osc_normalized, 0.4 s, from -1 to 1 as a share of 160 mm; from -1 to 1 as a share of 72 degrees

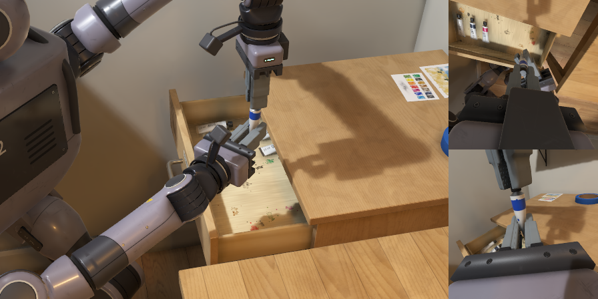R 424 302 839, 4 100 2, 100 -4 2, 13. L 425 297 912, 0 2 -100, 76 -66 -1, 13. Camera 842 -492 1552, -40 65 -65, 85 53 2

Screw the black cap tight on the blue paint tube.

[0.000, 0.000, 0.000, 0.000, 0.000, 0.000, 0.82, 0.001, 0.001, -0.002, -0.004, 0.009, -0.614, 0.78]
